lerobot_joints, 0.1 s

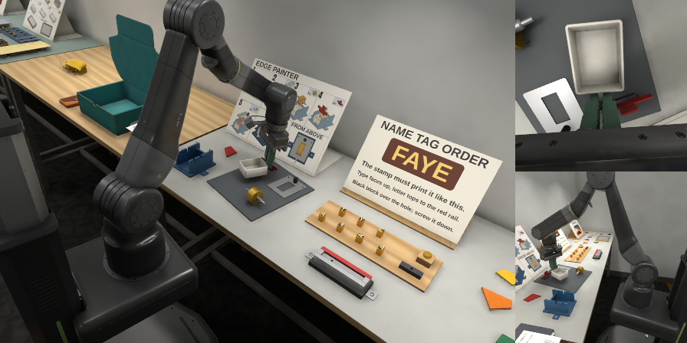R joints -12 37 86 3 62 -153, 538 49 54, -9 3 -100, 27 96 0, 4. Torso joints 342. Camera -159 -689 714, 55 62 -57, 78 -62 7
{"j1.pos": -12.4, "j2.pos": 37.0, "j3.pos": 85.6, "j4.pos": 2.9, "j5.pos": 61.8, "j6.pos": -153.4, "grip.pos": 3, "t1.pos": 342.5}

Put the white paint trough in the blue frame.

{"j1.pos": -13.0, "j2.pos": 33.2, "j3.pos": 84.7, "j4.pos": 3.2, "j5.pos": 66.4, "j6.pos": -146.2, "grip.pos": 0, "t1.pos": 342.5}
